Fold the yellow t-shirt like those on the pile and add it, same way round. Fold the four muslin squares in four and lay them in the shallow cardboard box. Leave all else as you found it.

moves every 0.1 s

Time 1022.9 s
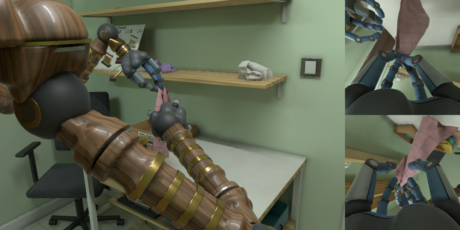C515 R494576516501524597408463510051t500465679i535500679m500535679r465500679e533591357 L482551546564577497427562527000t500504678i513500676m501486678r488501676e365572552

R497485508502501496500 L499500500494493500500
R498489506502501497500 L499500500495494500500
R498492505502500498500 L499500500497496500500
R499495502
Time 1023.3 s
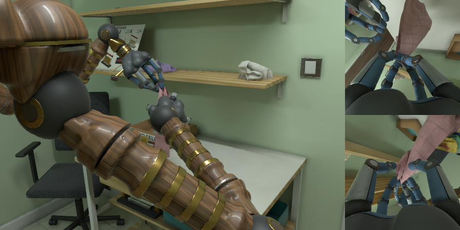C515 R493570520502521598406467509051t500465679i535500679m500535679r465500679e535590363 L482551547564577497425564516000t500504678i513500676m501486678r488501676e366574551

hold
hold
hold
hold
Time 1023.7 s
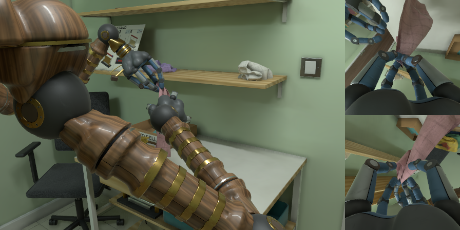C515 R493570520502521598406467509051t500465679i535500679m500535679r465500679e535590363 L482551547564577497425564516000t500504678i513500676m501486678r488501676e366574551

hold
L498498499
hold
hold
hold
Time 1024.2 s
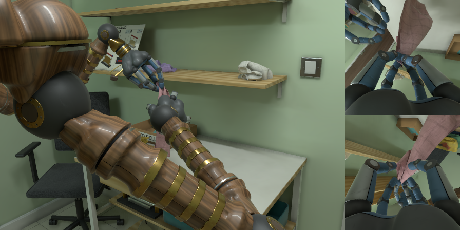C515 R493570520502521598406467509051t500465679i535500679m500535679r465500679e535590363 L482551547564577497425564516000t500504678i513500676m501486678r488501676e366573552

hold
hold
hold
hold
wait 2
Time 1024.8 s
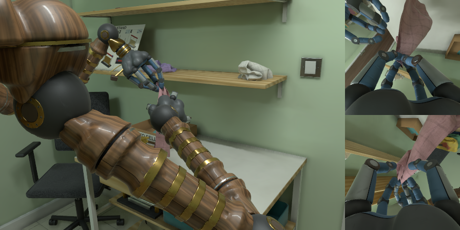C515 R493570520502521598406467509051t500465679i535500679m500535679r465500679e535590363 L482551547564577497425564516000t500504678i513500676m501486678r488501676e366573552

hold
hold
hold
hold
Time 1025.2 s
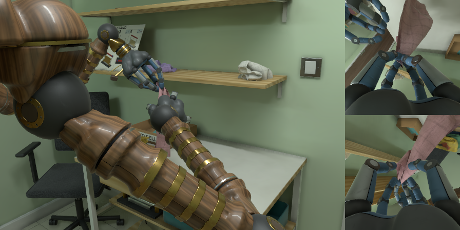C515 R493570520502521598406467509051t500465679i535500679m500535679r465500679e535590363 L482551547564577497425564516000t500504678i513500676m501486678r488501676e366573552

hold
R499498502
R499496506
R500495509
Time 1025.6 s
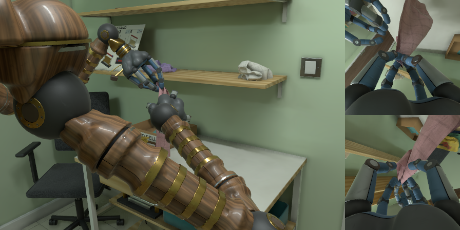C515 R493569522502521598406467509051t500465679i535500679m500535679r465500679e535590365 L482551547564577497425564516000t500504678i513500676m501486678r488501676e366573552

R500495512
R500495513
R499495512 L499499499
R500496512
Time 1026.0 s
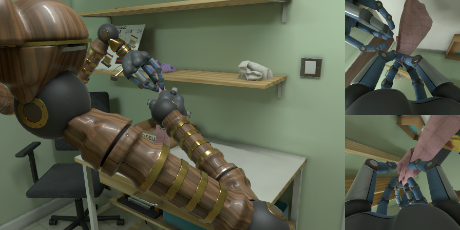C515 R494568528502521598406467509051t500465679i535500679m500535679r465500679e537589371 L482551547564577497425564516000t500504678i513500676m501486678r488501676e366573552

R499497512
R499497513
R499499513t500501500i499500500m500499500r501500500
R499500512
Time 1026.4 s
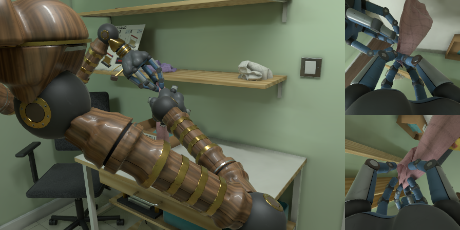C515 R494567534502521598406467509050t500465679i535500679m500535679r465500679e538588378 L482551547564577497425564516000t500504678i513500676m501486678r488501676e366573552

R499500512
R498500512
R498501512t500501500
R498502511
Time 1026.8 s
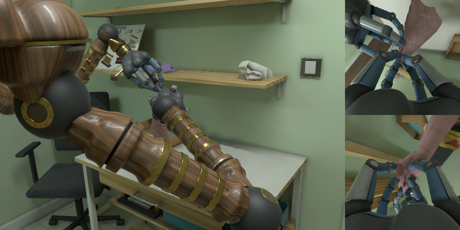C515 R493568539502521598406467509048t500466679i534500679m500534679r466500679e538588383 L482551547564577497425564516000t500504678i513500676m501486678r488501676e366573552

R499502510
R499502507
R499501504
hold
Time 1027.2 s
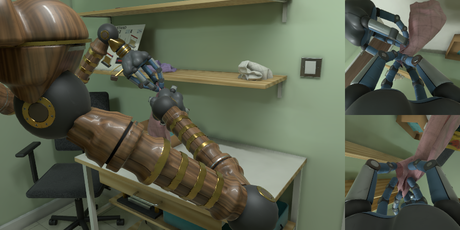C515 R493569543502521598406467509048t500466679i534500679m500534679r466500679e537589386 L482551547564577497425564516000t500504678i513500676m501486678r488501676e366573552

R499499500
hold
hold
hold
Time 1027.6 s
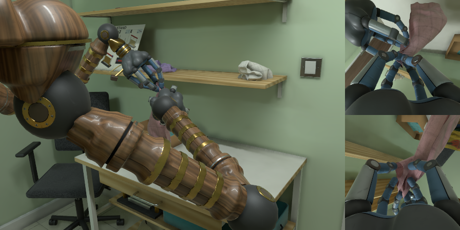C515 R493569543502521598406467509048t500466679i534500679m500534679r466500679e537589387 L482551547564577497425564516000t500504678i513500676m501486678r488501676e366573552

hold
hold
hold
hold
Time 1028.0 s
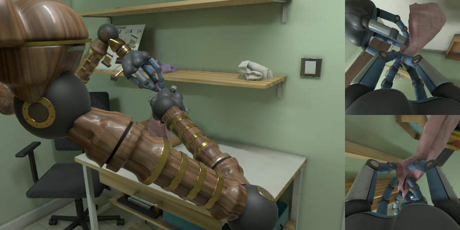C515 R493569543502521598406467509048t500466679i534500679m500534679r466500679e537589387 L482551547564577497425564516000t500504678i513500676m501486678r488501676e366573552

hold
hold
hold
hold
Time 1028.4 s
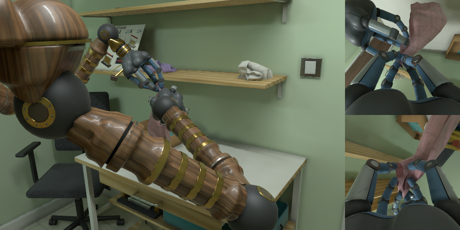C515 R493569543502521598406467509048t500466679i534500679m500534679r466500679e537589387 L482551547564577497425564516000t500504678i513500676m501486678r488501676e366573552

hold
hold
hold
hold
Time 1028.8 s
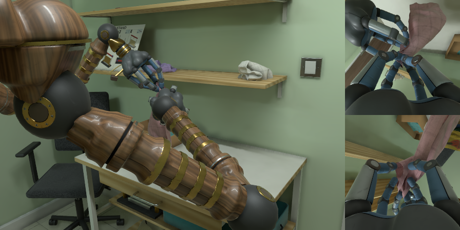C515 R493569543502521598406467509048t500466679i534500679m500534679r466500679e537589387 L482551547564577497425564516000t500504678i513500676m501486678r488501676e366573552

hold
hold
hold
hold
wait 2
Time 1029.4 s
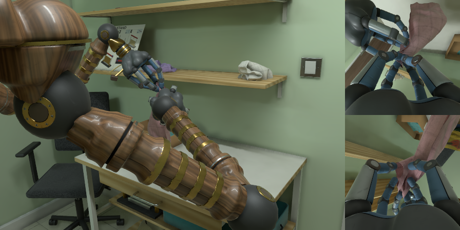C515 R493569543502521598406467509048t500466679i534500679m500534679r466500679e537589387 L482551547564577497425564516000t500504678i513500676m501486678r488501676e366573552

R501499499t500499500
R503498500t500498500i502500500m500501500r498500500
R504497501
R504498502
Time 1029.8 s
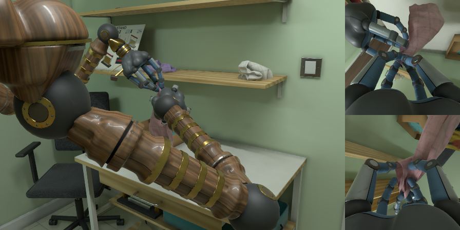C515 R495568543502521598406467509050t500465679i536500679m500535679r464500679e538588387 L482551547564577497425564516000t500504678i513500676m501486678r488501676e366573552

R504499503m500501500
R502499504
R500500505
R500500506
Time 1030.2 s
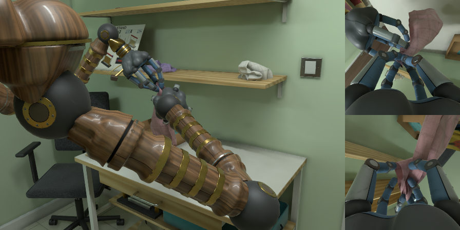C515 R496568546502521598406467509051t500464679i536500679m500536679r464500679e538587388 L482551547564577497425564516000t500504678i513500676m501486678r488501676e366573552

R499501506
R498501506
R498501505
R498500503
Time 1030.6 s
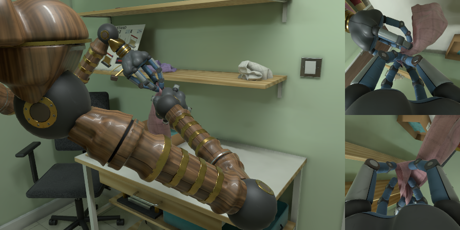C515 R495569548502521598406467509051t500464679i536500679m500536679r464500679e538587390 L482551547564577497425564516000t500504678i513500676m501486678r488501676e366573552

hold
R499499500
hold
hold
hold
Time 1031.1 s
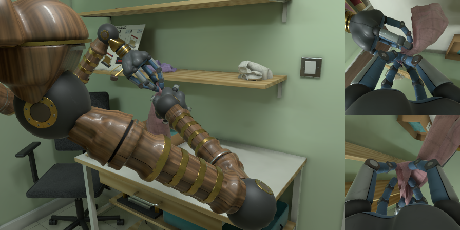C515 R495569549502521598406467509051t500464679i536500679m500536679r464500679e537587391 L482551547564577497425564516000t500504678i513500676m501486678r488501676e366573552

hold
hold
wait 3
R500499499499499500500t500499500i501500500m500501500r499500500
R502499500499498500500t500498500i502500500m500502500r498500500
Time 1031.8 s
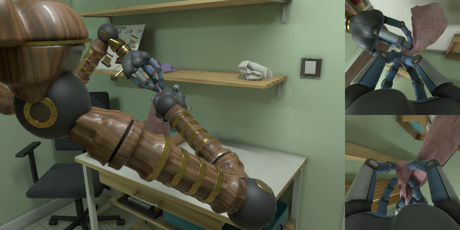C515 R495569549501521598406467508052t500464679i536500679m500536679r464500679e538586391 L482551547564577497425564516000t500504678i513500676m501486678r488501676e366573552

R503498501498496501500t500496500i503500500m500504500r497500500
R502498501497494501500t500497500m500503500
R501498501497494501500
R501499501497494501500
